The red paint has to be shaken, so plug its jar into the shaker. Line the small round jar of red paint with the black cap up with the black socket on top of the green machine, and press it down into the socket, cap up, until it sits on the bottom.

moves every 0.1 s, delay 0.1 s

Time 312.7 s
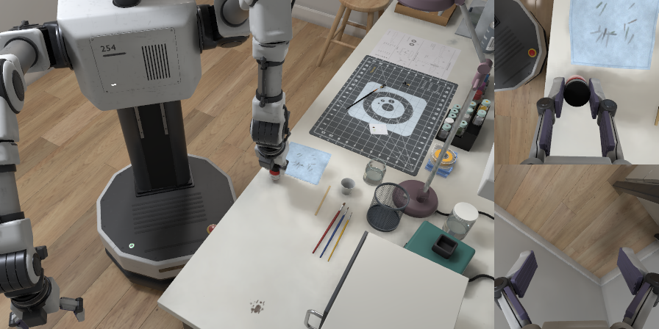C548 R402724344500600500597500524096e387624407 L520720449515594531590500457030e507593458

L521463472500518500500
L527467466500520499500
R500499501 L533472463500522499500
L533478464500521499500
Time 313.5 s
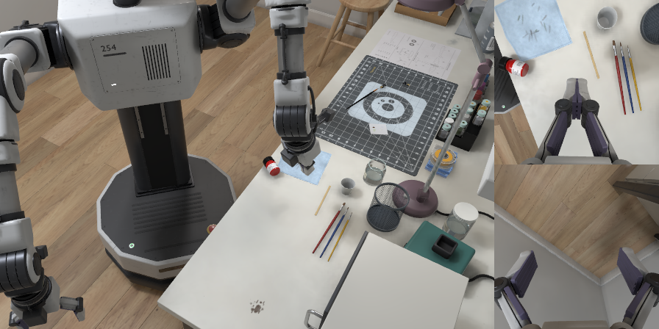C548 R402724344500600500597500524096e387624407 L536702430526594523566501425000e513589466

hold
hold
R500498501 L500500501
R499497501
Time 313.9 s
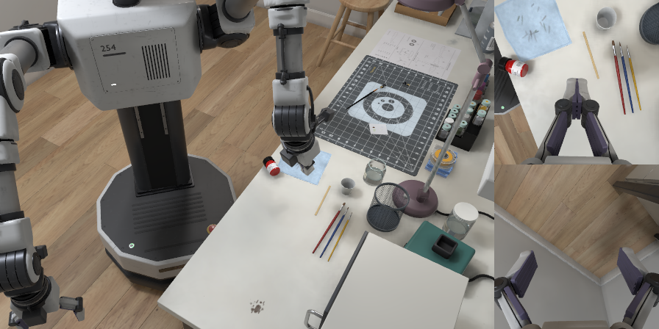C548 R402724344500600500597500524096e387624407 L536702429526594523566500425000e512589466

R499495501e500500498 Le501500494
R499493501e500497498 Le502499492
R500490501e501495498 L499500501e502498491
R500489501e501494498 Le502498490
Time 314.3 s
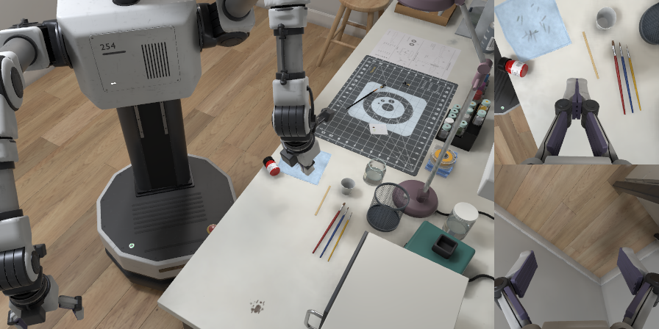C548 R402722344500600500597500524096e387622407 L536702430526594523566500425000e513588464

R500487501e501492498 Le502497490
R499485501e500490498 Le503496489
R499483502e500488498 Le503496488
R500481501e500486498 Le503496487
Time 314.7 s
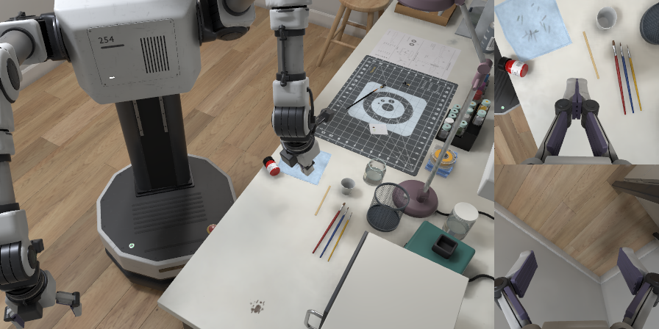C548 R402717344500600500597500524096e387616407 L536702430526594523566500425000e514585461

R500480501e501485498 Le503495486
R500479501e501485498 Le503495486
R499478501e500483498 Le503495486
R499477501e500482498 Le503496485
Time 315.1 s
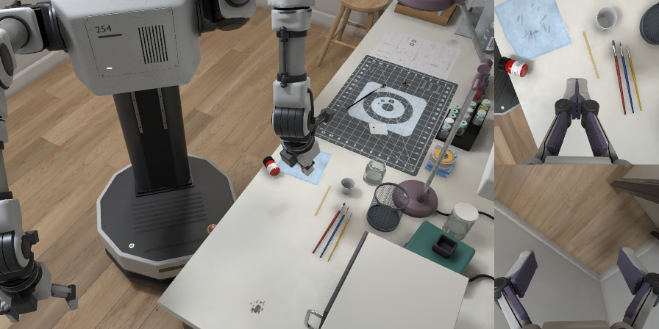C548 R402709344500600500597500524096e387608407 L536702430526594524566500425000e515582456

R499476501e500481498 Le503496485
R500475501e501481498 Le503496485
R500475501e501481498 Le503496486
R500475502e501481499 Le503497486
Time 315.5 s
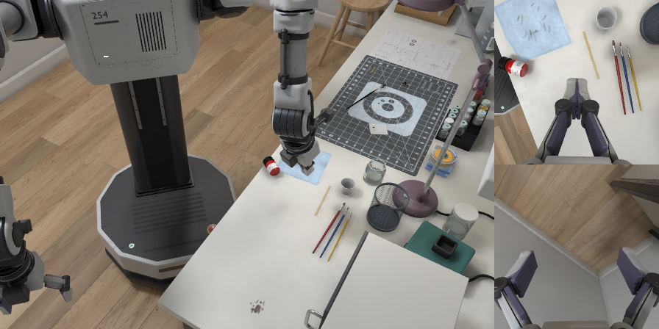C548 R402699344500600500597500524096e387598407 L536702429526594524566500425000e516580451

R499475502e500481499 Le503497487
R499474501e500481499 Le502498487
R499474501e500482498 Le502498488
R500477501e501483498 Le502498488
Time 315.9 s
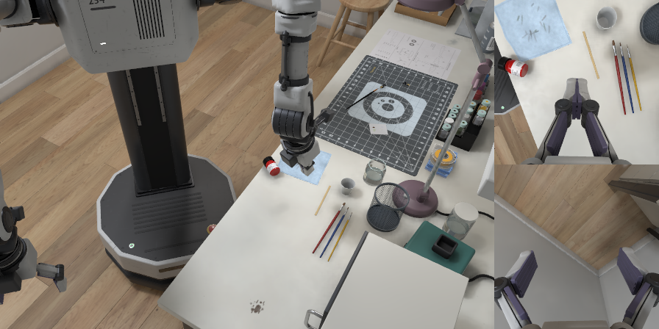C548 R402689344500600500597500524096e386589407 L536702429526594524566500425000e517578446

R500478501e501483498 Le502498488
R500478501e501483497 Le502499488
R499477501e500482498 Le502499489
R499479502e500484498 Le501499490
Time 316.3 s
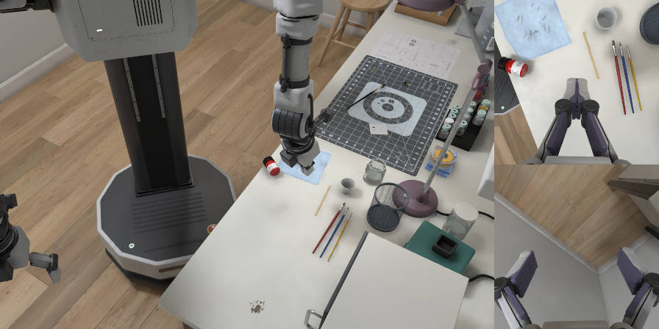C548 R402681344500600500597500524096e387580407 L536702429526594524566500425000e517576442

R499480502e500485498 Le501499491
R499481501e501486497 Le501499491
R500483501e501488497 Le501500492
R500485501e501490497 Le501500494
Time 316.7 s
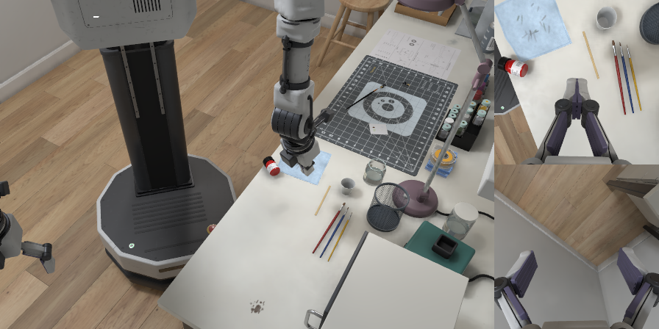C548 R402673344500600500597500524096e387572407 L536702429526594524566500425000e518575439

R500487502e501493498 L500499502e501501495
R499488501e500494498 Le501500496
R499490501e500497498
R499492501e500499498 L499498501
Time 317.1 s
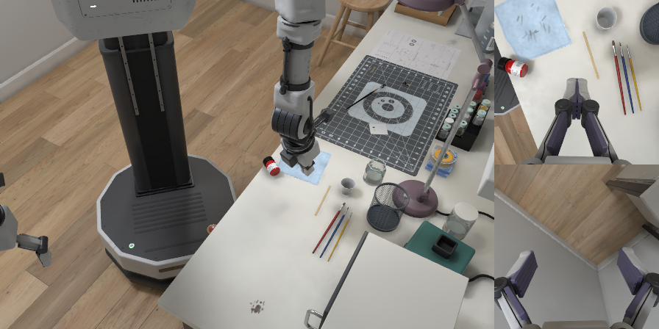C548 R402668344500600500597500524096e387568407 L536702430526594524566500425000e518575437

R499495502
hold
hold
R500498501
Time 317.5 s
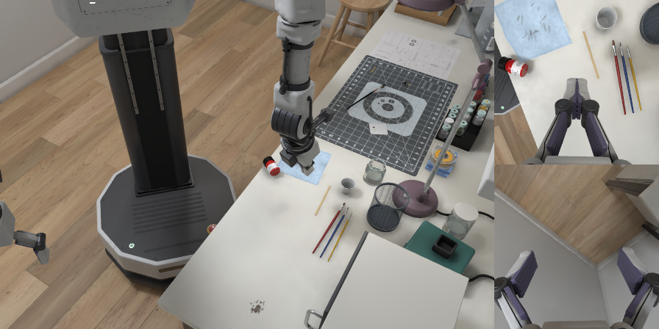C548 R402667344500600500597500524096e387567407 L536702429526594523566500425000e518575437

hold
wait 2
L495499502498496502540
L488500502497492504540
L481500503495488506540
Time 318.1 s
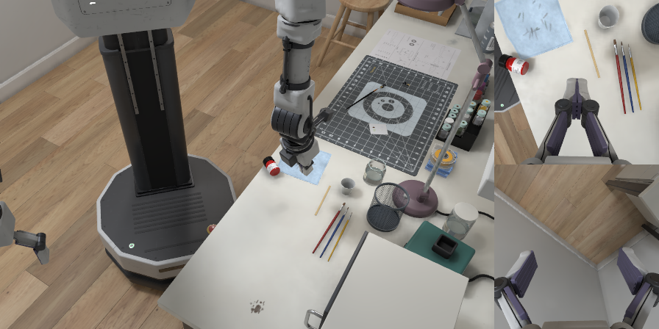C548 R402667344500600500597500524096e387567407 L534702430523595523570500428009e518574437

L477501503493485508540
L475501504492483509540
L475501504492482508540
L476502506492482508536
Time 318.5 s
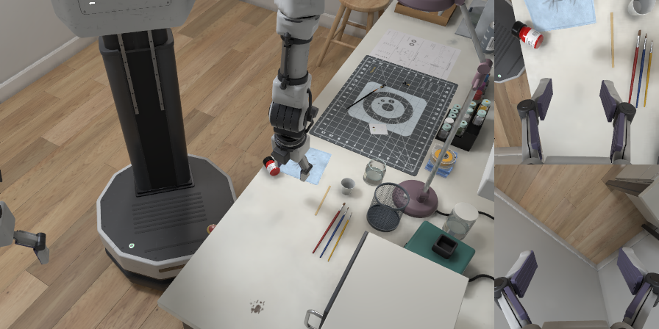C548 R402667344500600500597500524096e387567407 L524703430509598516584502445083e517572438

L477502506492482508500
L478502507492482507500
L480502509492482506500
L483502511492482505500
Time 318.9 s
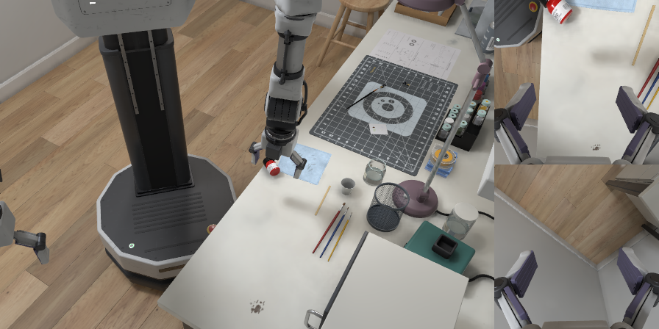C548 R402667344500600500597500524096e387567407 L515704431497600506594505467096e517571438

L484503513492481505500
L487503515491481504500
L490503517491481502500
L493504518491482501500
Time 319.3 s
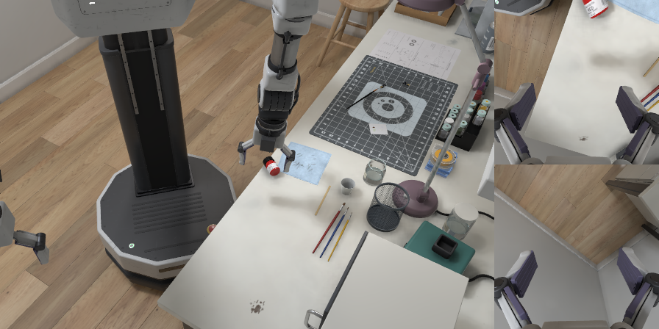C548 R402667344500600500597500524096e387567407 L509705436493599493599507492096e518573438

L495504518490482500500
L497504519489483498500
L499505522489484497500
L501506524489485495500
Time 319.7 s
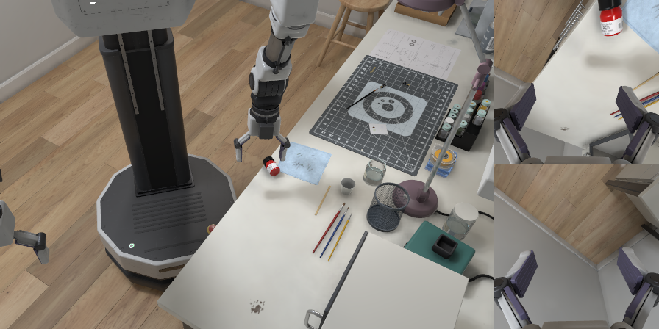C548 R402667344500600500597500524096e387567407 L508707443498597478599505514096e520579437

L503505525488487495500
L504505525488489494500
L504505525488491494500
L504506525487492494500
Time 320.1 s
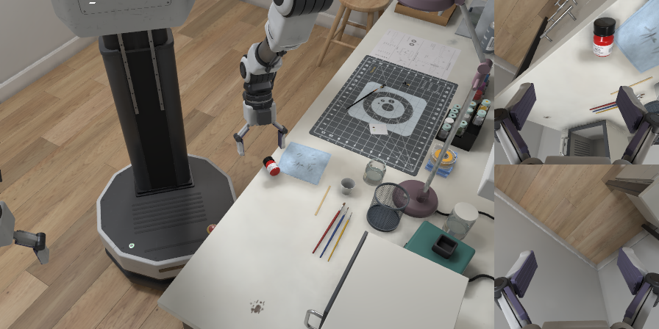C548 R402667344500600500597500524096e387567407 L509710453510593464595501530096e521594434

L504505525487493494500
L503505525486494494500
L503505525486495494500
L503505523487496494500
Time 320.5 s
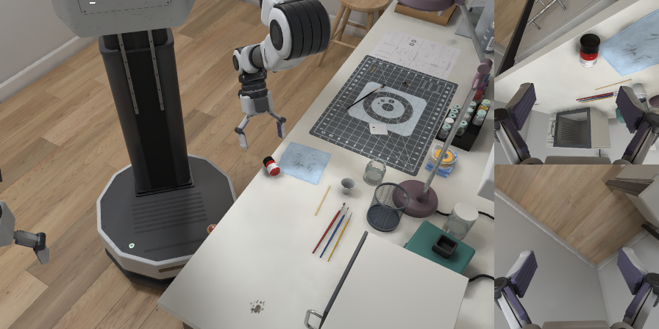C548 R402667344500600500597500524096e387567407 L511712463521584449593500538096e522617435

L503504520488497495500
L501503515490498496500
L501502512492499497500
hold
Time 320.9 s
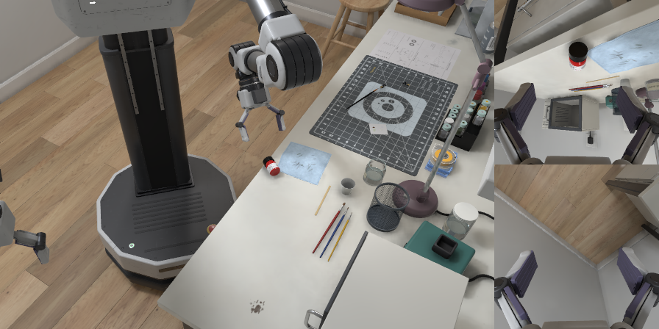C548 R402667344500600500597500524096e387567407 L512713469527575439591500541096e521634440

hold
hold
L499499501
hold
L500504499500499500479
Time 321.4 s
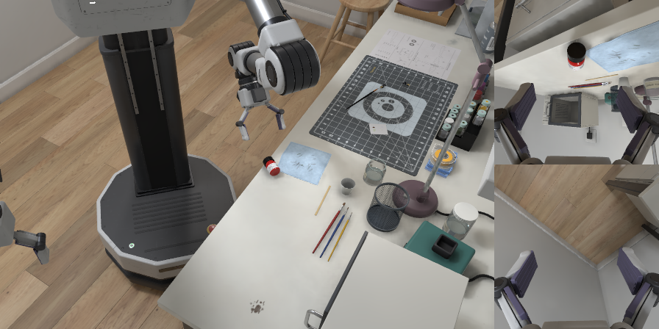C548 R402667344500600500597500524096e387567407 L512713470527574438591500541096e521636440

L502513494
L504522489499500500474
L506528486
L506527486500500500492
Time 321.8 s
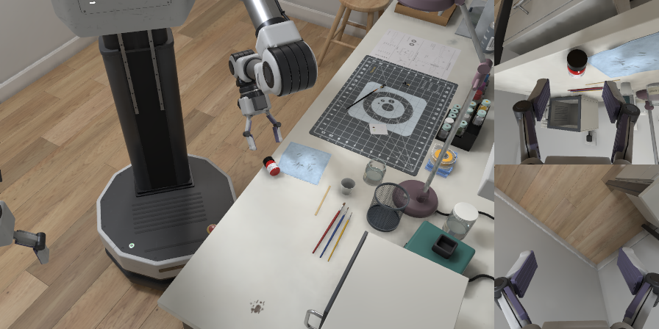C548 R402667344500600500597500524096e387567407 L513722466528573438591500541066e520637440

L505523488
L503517492501499500492
L502512495
L501506498500500500500
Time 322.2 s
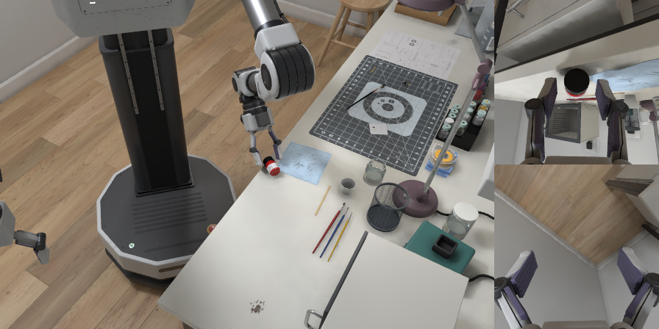C548 R402667344500600500597500524096e387567407 L515729462528573438591500542050e519638440

hold
hold
hold
L499499500500500500460
L499499500500500500460
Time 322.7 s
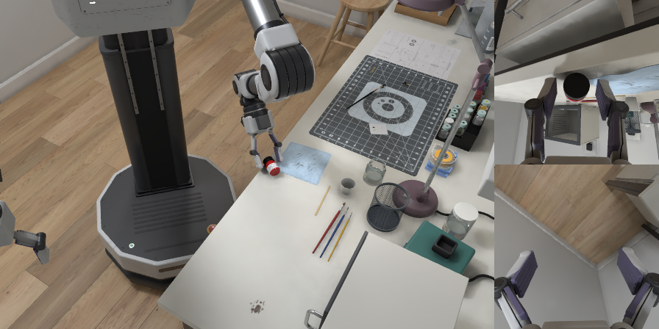C548 R402667344500600500597500524096e387567407 L515730461528573438591500542050e519638440

L499500501500500500460
L500500501500500500470
hold
hold
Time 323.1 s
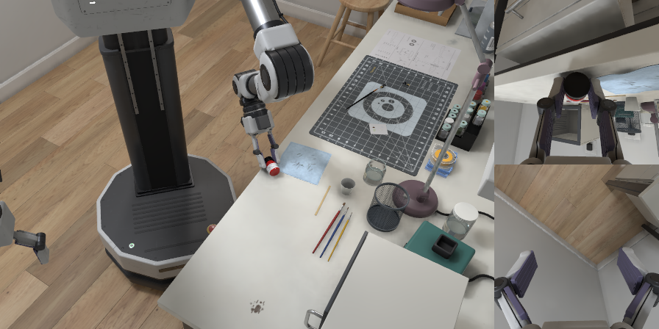C548 R402667344500600500597500524096e387567407 L515730461528573438591500542029e519638440

hold
hold
L500490499
L501480496
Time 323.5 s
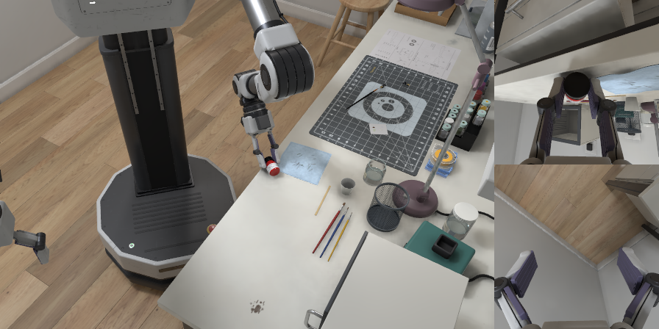C548 R402667344500600500597500524096e387567407 L515730461528573438591500542029e519638440

L503473490498497501500
L505474486495494503500
L506478485491491506500
L507482486489488509500
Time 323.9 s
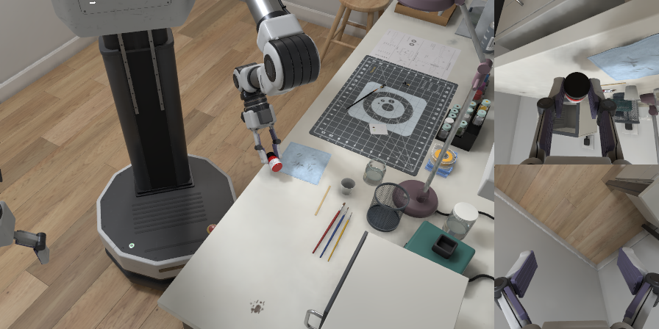C548 R402667344500600500597500524096e387567407 L517720457529572437589505546029e522628438

L507485486488487510500
L507487485487486509500
L508488484487486509500
L508488484487486509500
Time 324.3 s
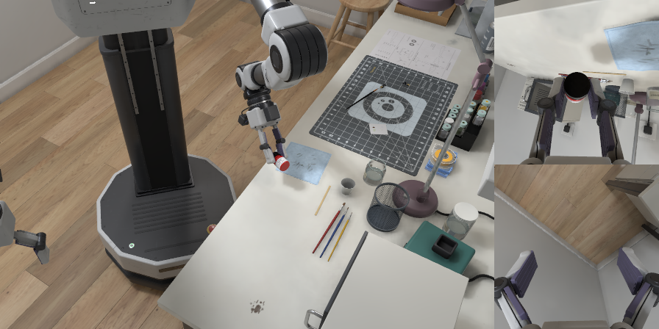C548 R402667344500600500597500524096e387567407 L520715451532565431577524559029e523624437

L508489485488486509500
L509490485488486509500
L510490484488487510500
L510491484487486510500
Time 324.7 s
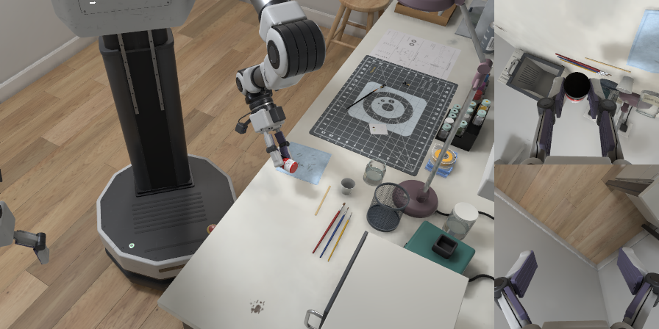C548 R402667344500600500597500524096e387567407 L524711444538558428560544567029e522620436

L510491485487486509500
L510491485488486509500
L511492485488487509500
L511492485488486509500
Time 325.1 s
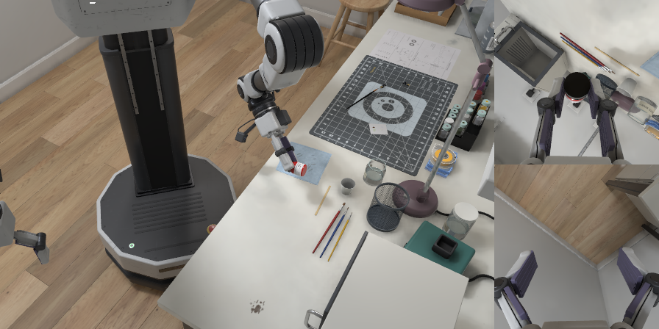C548 R402667344500600500597500524096e387567407 L528707438545551426540563567029e520617434

L512492486488486509500
L512492485488486510500
L512493485487486510500
L512493486488486509500
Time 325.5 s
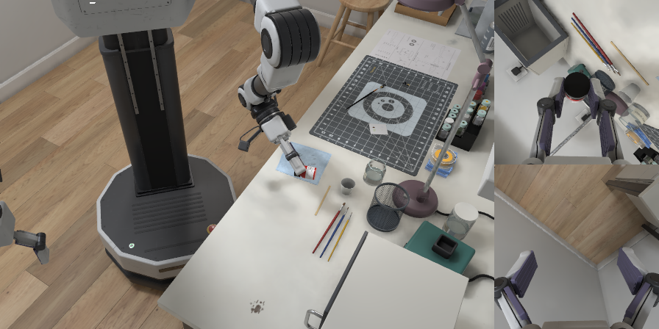C548 R402667344500600500597500524096e387567407 L533705431553545428518577561029e518613433

L512494486488486509500
L513494486488486509500
L513493486488486510500
L514493487488486510500
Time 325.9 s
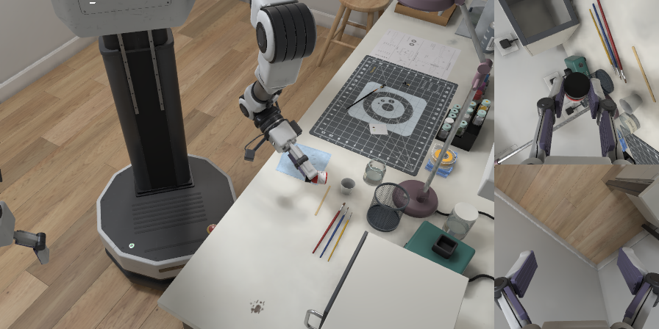C548 R402667344500600500597500524096e387567407 L539703425561540432497588548029e515609432

L514494487488486510500
L514494487488486509500
L514495488488487509500
L514495488488487509500
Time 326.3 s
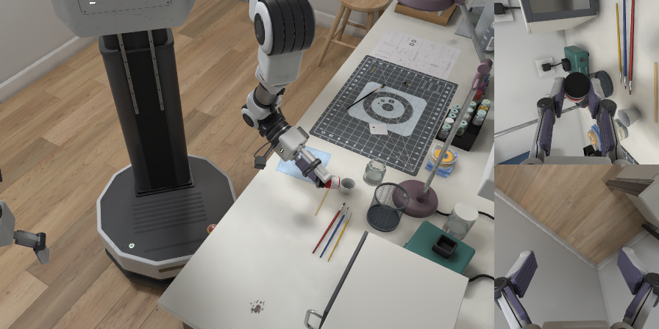C548 R402667344500600500597500524096e387567407 L545701420569537438477593530029e515605431

L514495488488486509500
L514495488488486510500
L515495488488486510500
L516495489488486510500
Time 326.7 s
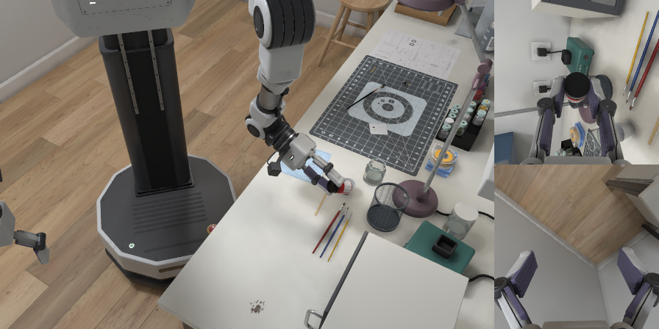C548 R402667344500600500597500524096e387567407 L551699414575537445461592508029e515601431

L516495489488486509500
L515495489488486509500
L515495489488487509500
L516496490488487510500
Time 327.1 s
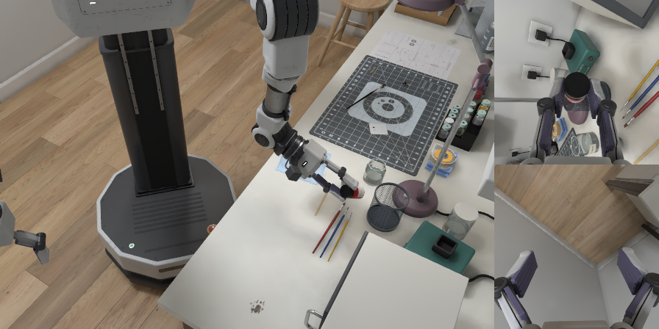C548 R402667344500600500597500524096e387567407 L557698409580538454450585484029e516598432

L516497490488487510500
L516496490488486510500
L516496490488486509500
L516496491488486509500
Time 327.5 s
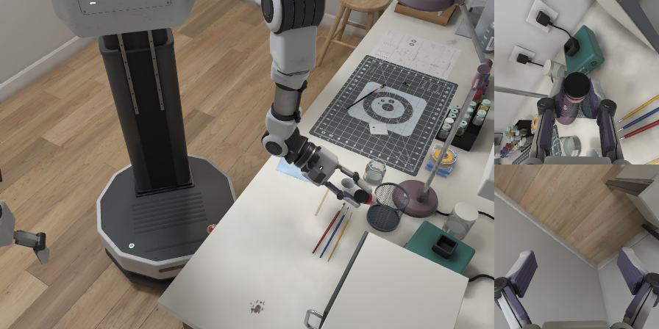C548 R402667344500600500597500524096e387567407 L564697405582542462444573461029e518595433

L517497491488486510500
L517497491488487510500
L517497491488487509500
L517497492488487509500
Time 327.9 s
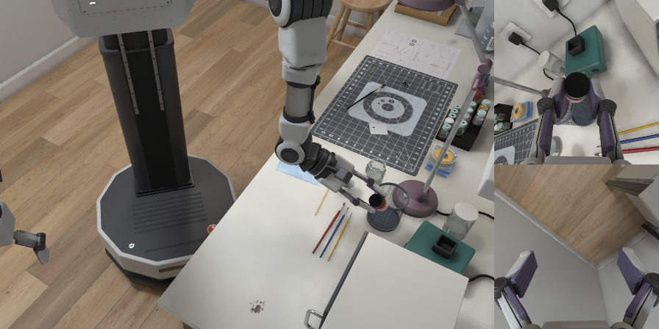C548 R402667344500600500597500524096e387567407 L571696401583548471445557439029e522593435

L517498492488486510500
L517498492488486510500
L518499493488486510500
L518499493488487509500
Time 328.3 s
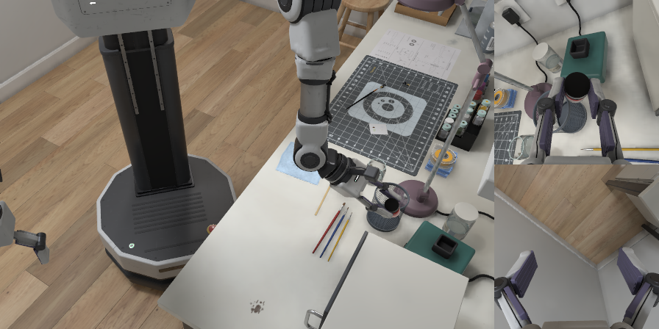C548 R402667344500600500597500524096e387566407 L579696397581554478453539421029e526592436

L518500493488487509500
L518500494487486509500
L517501495487486510500
L517502495488487509500
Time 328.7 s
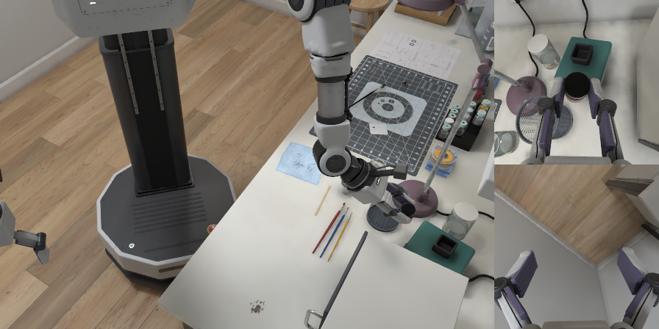C548 R402667344500600500597500524096e387566407 L586697394577561484466518408029e530593439

L515504496489488508500
L512505497491490507500
L509507499494494505500
L506508500497497502500
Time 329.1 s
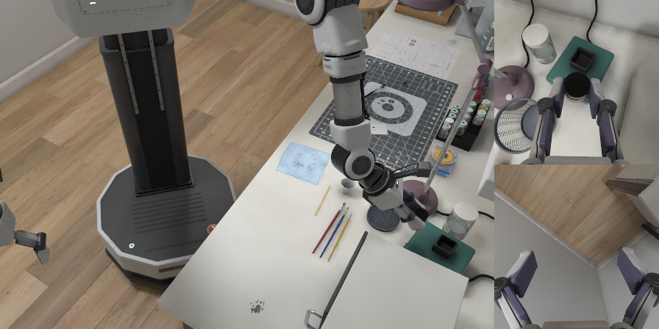C548 R402667344500600500597500524096e387566407 L592699392573568486480502402029e534597440

L502506501
L500501501
hold
hold
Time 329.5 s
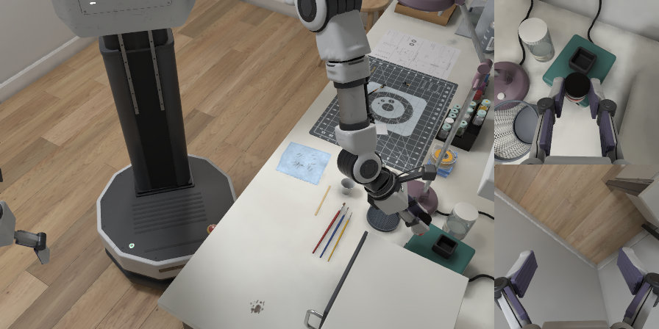C548 R402667344500600500597500524096e387566407 L594701392572568486481500402029e534599440

hold
hold
L498498502
hold
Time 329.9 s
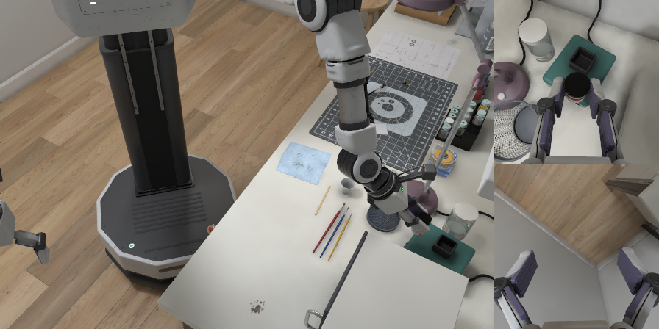C548 R402667344500600500597500524096e387566407 L594701392572568486481500402029e534599440

hold
hold
L508498498
L518498494
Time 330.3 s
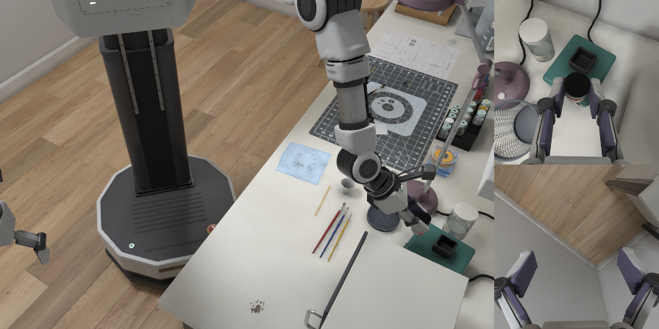C548 R402667344500600500597500524096e387566407 L594701392572568486481501402029e534599440

L527500491
L530501490
L527503491
L520504493
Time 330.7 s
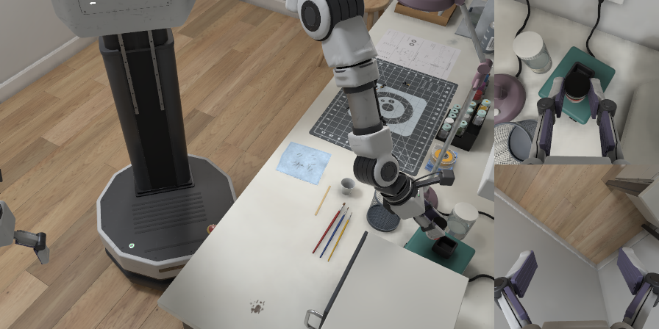C548 R403667344500600500597500524096e387566407 L605702388572568487482501402029e537608442

L512505497
L505504500
L501502501
L499499501499500500500
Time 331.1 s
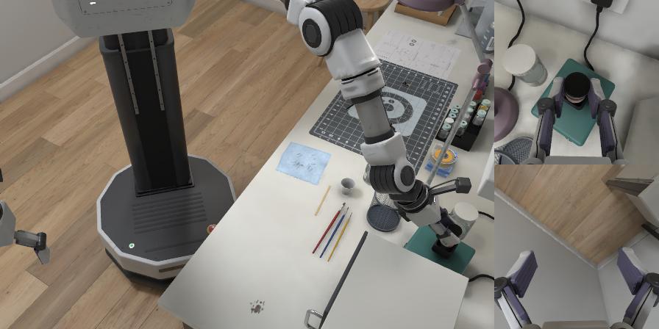C548 R402667344500600500597500524096e387566407 L610704386572568487481501402029e538614443

L498498502
hold
hold
L498499502
